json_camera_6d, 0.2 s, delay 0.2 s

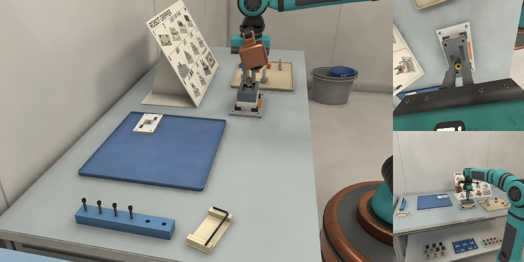R 162 -170 1111, 2 87 48, 97 9 -21, 15. Camera 495, -2 -87 -48
{"arm": {"position": [0.162, -0.170, 1.111], "rotation": [0.225, -0.477, 0.850, 0.974, 0.088, -0.208], "gripper": 0.015}}

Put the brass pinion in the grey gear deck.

{"arm": {"position": [0.163, -0.161, 1.116], "rotation": [0.225, -0.476, 0.850, 0.974, 0.088, -0.208], "gripper": 0.000}}
